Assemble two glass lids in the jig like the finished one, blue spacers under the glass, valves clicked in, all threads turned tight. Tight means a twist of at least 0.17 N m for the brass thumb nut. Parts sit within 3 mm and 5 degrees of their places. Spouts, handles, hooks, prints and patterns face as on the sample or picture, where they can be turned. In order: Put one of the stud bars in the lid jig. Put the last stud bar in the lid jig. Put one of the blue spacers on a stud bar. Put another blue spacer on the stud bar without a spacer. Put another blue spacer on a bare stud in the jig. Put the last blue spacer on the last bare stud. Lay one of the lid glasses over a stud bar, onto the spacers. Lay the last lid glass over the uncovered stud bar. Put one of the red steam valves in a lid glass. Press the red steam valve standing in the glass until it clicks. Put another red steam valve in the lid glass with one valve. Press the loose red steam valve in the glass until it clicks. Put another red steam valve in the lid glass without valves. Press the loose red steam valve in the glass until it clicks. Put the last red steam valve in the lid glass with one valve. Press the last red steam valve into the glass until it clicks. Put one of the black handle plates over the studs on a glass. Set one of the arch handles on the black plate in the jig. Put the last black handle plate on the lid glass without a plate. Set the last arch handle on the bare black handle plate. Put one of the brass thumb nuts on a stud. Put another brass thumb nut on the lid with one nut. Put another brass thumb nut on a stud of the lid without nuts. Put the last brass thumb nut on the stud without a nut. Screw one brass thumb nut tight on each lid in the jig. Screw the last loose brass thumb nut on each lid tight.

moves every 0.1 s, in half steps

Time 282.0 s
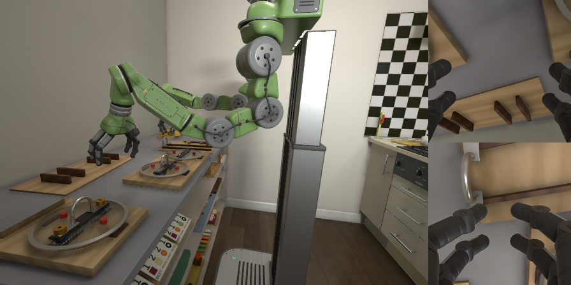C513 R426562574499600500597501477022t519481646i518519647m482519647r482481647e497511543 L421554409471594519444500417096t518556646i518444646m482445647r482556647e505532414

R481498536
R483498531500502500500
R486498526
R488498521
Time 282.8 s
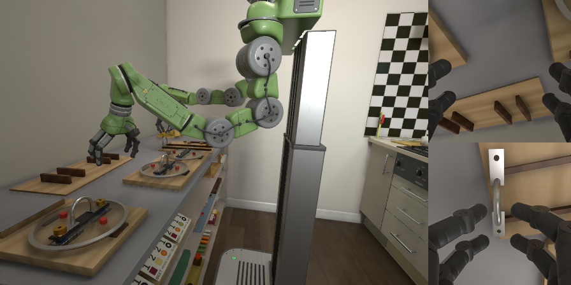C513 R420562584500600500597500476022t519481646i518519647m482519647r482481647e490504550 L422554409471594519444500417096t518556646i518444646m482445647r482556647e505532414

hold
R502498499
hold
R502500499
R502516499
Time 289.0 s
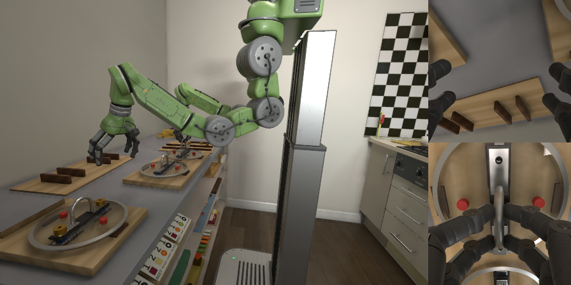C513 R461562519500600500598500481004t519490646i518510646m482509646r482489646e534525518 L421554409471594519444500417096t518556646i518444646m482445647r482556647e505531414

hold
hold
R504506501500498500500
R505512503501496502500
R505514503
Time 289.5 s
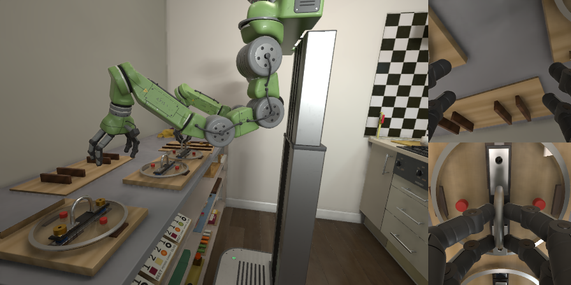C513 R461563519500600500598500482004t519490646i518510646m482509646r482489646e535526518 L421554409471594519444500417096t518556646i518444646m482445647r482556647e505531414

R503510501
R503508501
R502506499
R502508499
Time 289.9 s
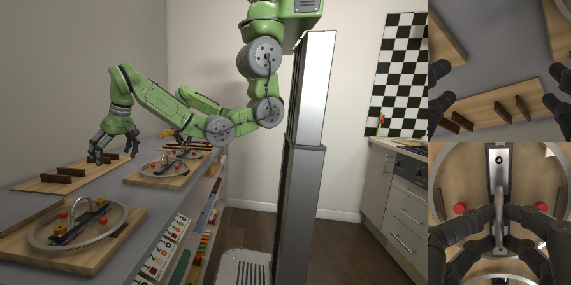C513 R461566519499600500598501482004t519490646i518510646m482509646r482489646e535528518 L421554409471594519444500417096t518556646i518444646m482445647r482556647e505531414

R502508499
R503504501
hold
hold
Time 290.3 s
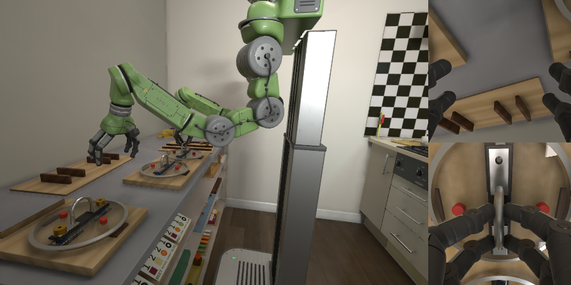C513 R461567519499600500598501482004t519490646i518510646m482509646r482489646e535529518 L421554409471594519444500417096t518556646i518444646m482445647r482556647e505531414

R503502501
R503506501t500512494i500483492m500481491r500518491
Rt500504499i500494498m500493498r500506498
Rt500499500i500501500m500501500r500499500
Rt500499500i500501500m500501500r500499500
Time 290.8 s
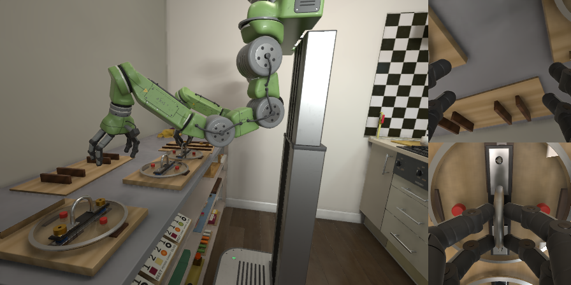C513 R461568519499600500598501482006t519489646i518511646m482510647r482488647e535529518 L422554409471594519444500417096t518556646i518444646m482445647r482556647e505531414

Rt500498500i500502500m500502500r500499500
Rt500498500i500502500m500502500r500498500
Rt500494500i500506500m500507500r500495500
Ri500506500m500507500r500494500
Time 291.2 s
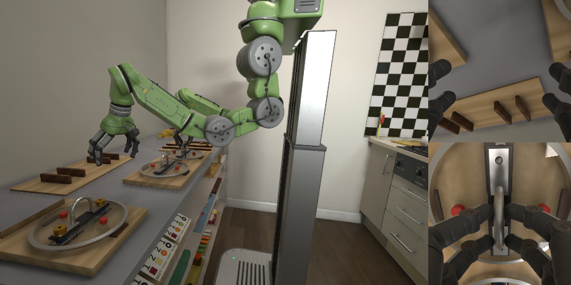C513 R461568519499600500598501482012t519485646i518514646m482513647r482485647e536529518 L421554409471594519444500417096t518556646i518444646m482445647r482556647e505531414

Ri500505500
Rt500498500
hold
Ri500501500
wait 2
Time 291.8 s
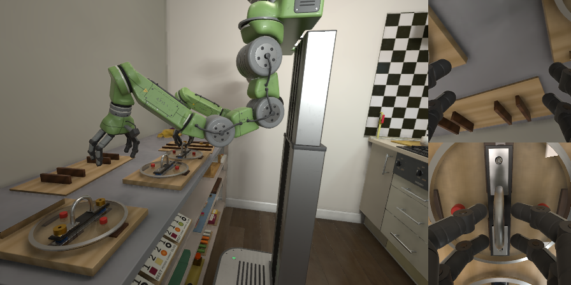C513 R461568519499600500598501482022t519481646i518519646m482519647r482481647e536529518 L421554409471594519444500417096t518556646i518444646m482445647r482556647e505531414

R502482499t500495500i500505500m500505500r500495500
R502464506
R501454527500502500500r500496500
R499458553500506500500
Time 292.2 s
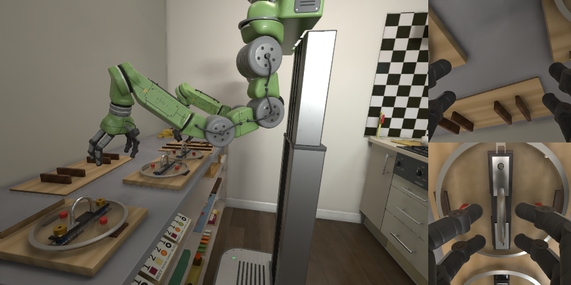C513 R461562521499600500598501482031t519476646i518523646m482523647r482477647e535525519 L421554409471594519444500417096t518556646i518444646m482445647r482556647e505531414

R495478580500510500500
R495500599500512500500
R494512608500514500500
R494518608500514500500
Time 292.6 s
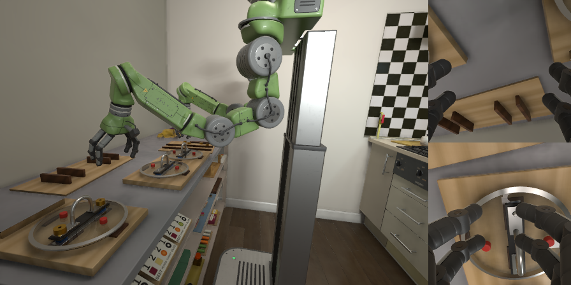C513 R459561543499600499596500472032t519476646i518524646m482524647r482476647e531524524 L421554409471594519444500417096t518556646i518444646m482445647r482556647e505531414

R493520606500512500500e476498536
R495522605502512499500e477492537 Le497504499
R495522605503512501500
R493522606503512501500
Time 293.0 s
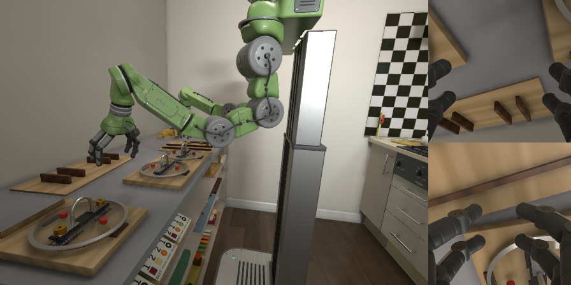C513 R458566565500600499593500464032t519476646i518524646m482524647r482476647e526523532 L422554409471594519444500417096t518556646i518444646m482445647r482556647e505532414

R492518606503512501500
R494520608503514501500
R493522606503514501500
R495522603503512501500
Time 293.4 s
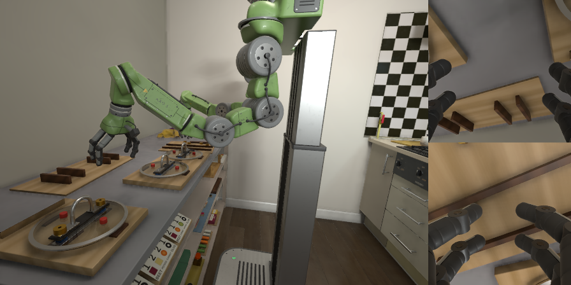C513 R456571588500600499589499455032t519476646i518524646m482524647r482476647e519524543 L421554409471594519444500417096t518556646i518444646m482445647r482556647e505532414

R495518597503512501500
R494516589503510501500
R496512569503508501500
R497508547503506501500
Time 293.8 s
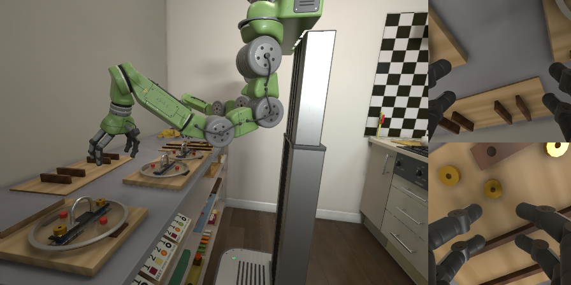C513 R455574605501600499586499449032t519476646i518524646m482524647r482476647e513521555 L421554409471594519444500417096t518556646i518444646m482445647r482556647e505532414

R499504523
hold
hold
hold
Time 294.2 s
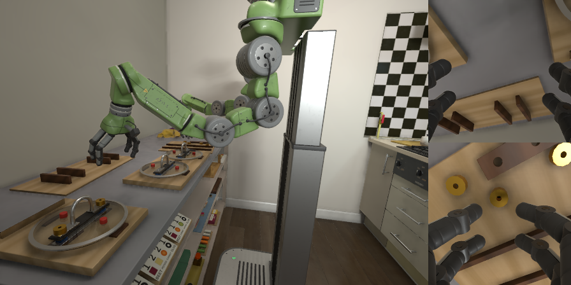C513 R454575607500600500586500448032t519476646i518524646m482524647r482476647e512521556 L422554409471594519444500417096t518556646i518444646m482445647r482556647e505532414

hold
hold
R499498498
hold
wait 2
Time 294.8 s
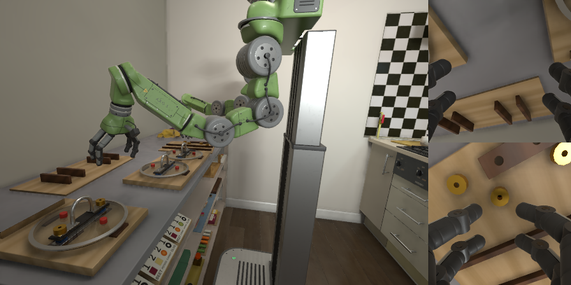C513 R454575607500600500586500448032t519476646i518524646m482524647r482476647e512521556 L421554409471594519444500417096t518556646i518444646m482445647r482556647e505532414

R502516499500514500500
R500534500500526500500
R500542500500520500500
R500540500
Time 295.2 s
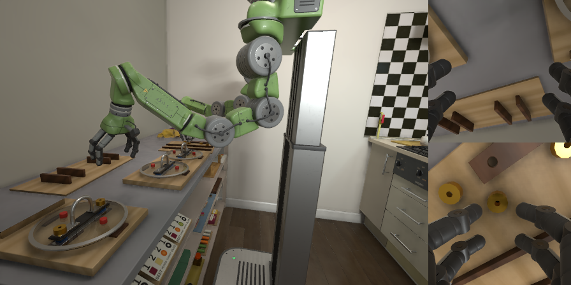C513 R454580607500600500579500438032t519476646i518524646m482524647r482476647e512522556 L422554409471594519444500417096t518556646i518444646m482445647r482556647e505532414

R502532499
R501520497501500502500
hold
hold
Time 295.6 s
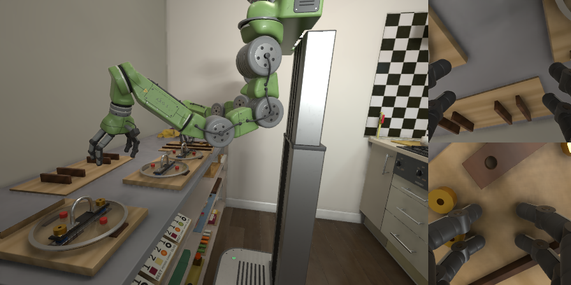C513 R454585607500600500578500438032t519476646i518524646m482524647r482476647e512524556 L422554409471594519444500417096t518556646i518444646m482445647r482556647e505532414

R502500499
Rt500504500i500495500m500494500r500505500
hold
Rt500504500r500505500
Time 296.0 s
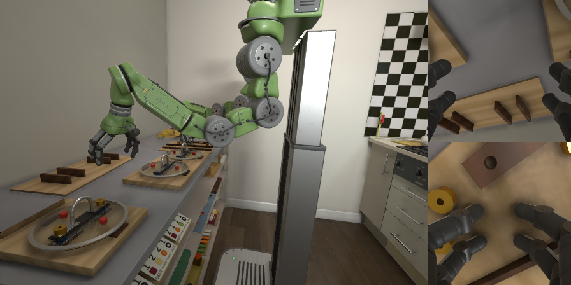C513 R454586607500600500578500438026t519479646i518521646m482521647r482479647e512524556 L422554409471594519444500417096t518556646i518444646m482445647r482556647e505532414

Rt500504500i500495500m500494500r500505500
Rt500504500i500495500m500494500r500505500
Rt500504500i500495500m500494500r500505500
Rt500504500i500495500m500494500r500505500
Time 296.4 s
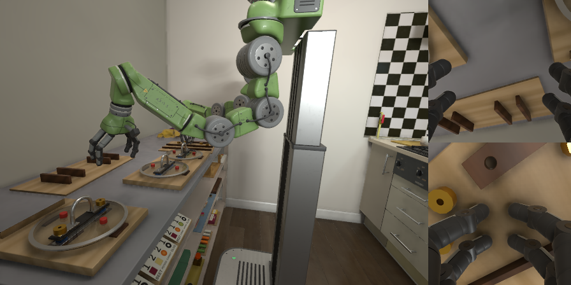C513 R454586607500600500578500438016t519483646i518516646m482515647r482485647e512524556 L422554409471594519444500417096t518556646i518444646m482445647r482556647e505532414

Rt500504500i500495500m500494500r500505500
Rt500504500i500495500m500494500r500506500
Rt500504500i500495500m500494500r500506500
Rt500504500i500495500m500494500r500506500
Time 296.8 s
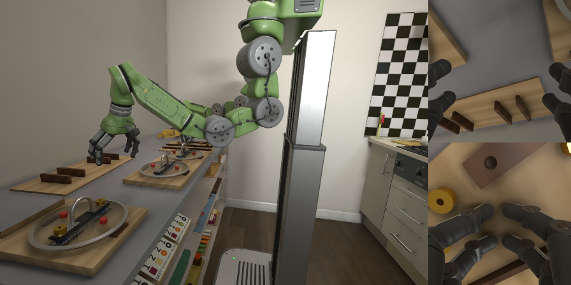C513 R454586607500600500578500438007t519488646i518511647m482510647r482490647e512524556 L422554409471594519444500417096t518556646i518444646m482445647r482556647e505532414

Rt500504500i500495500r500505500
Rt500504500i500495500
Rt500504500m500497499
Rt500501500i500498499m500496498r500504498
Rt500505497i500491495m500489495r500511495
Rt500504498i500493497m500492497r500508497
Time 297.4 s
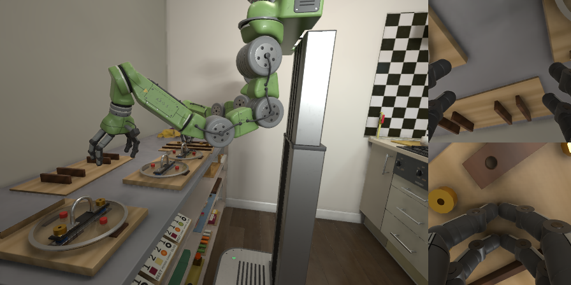C513 R454586607500600500578500438000t519493646i518505646m482506647r482494647e512524556 L421554409471594519444500417096t518556646i518444646m482445647r482556647e505532414

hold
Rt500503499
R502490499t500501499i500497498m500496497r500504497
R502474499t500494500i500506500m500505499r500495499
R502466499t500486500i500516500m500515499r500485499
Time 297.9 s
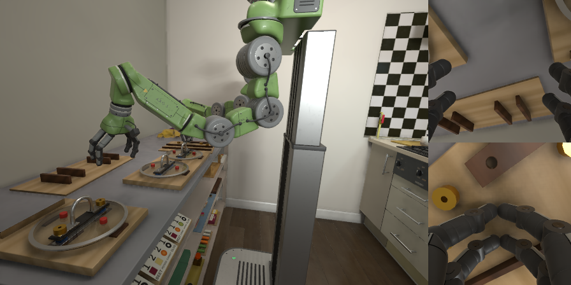C513 R454582607500600500578500438001t519489646i518507646m482508646r482492646e512524556 L421554409471594519444500417096t518556646i518444646m482445647r482556647e505532414

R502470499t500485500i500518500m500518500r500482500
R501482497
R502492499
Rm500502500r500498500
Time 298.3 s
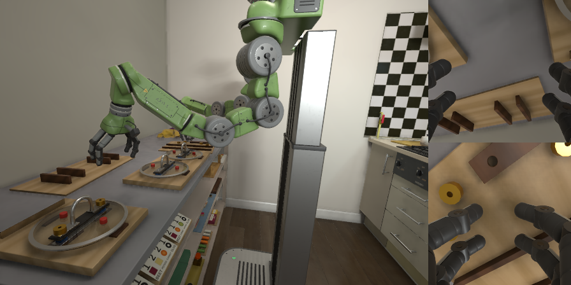C513 R454579607500600500578500438030t519476646i518523646m482524647r482476647e512522556 L422554409471594519444500417096t518556646i518444646m482445647r482556647e505532414

hold
hold
R502486499500502500500
R502474499500504500500
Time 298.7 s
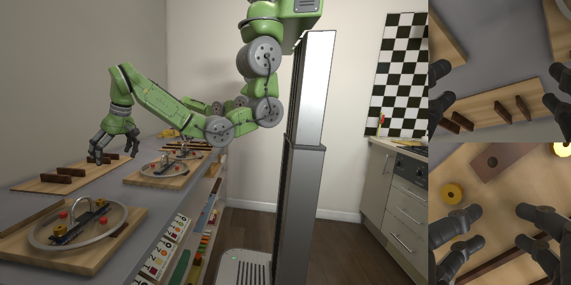C513 R454578607500600500578500437031t519476646i518524646m482524647r482476647e512522556 L421554409471594519444500417096t518556646i518444646m482445647r482556647e505532414

R502474499500510500500
R503484501500514500500
R501490502500514500500
R501492502500512500500
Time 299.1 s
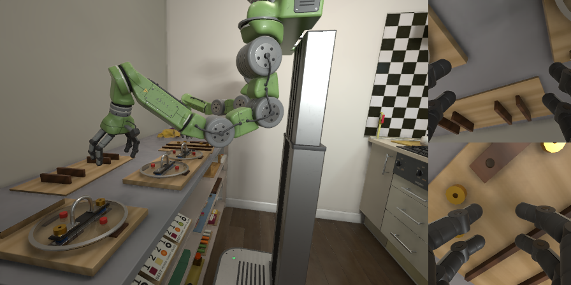C513 R454575608500600500572500430031t519476646i518524646m482524647r482476647e512519557 L422554409471594519444500417096t518556646i518444646m482445647r482556647e505532414

hold
hold
hold
R489498499
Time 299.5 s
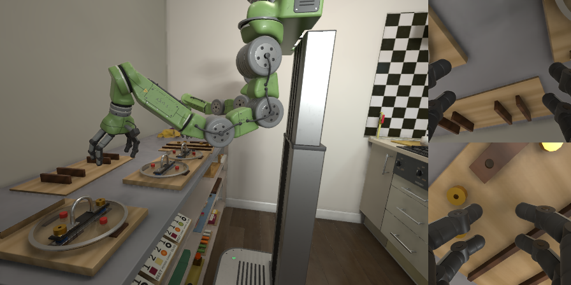C513 R453575608500600500571500429031t519476646i518524646m482524647r482476647e512519557 L422554409471594519444500417096t518556646i518444646m482445647r482556647e505532414

R473498503
R458498506
R448498507
R441498507502502499500
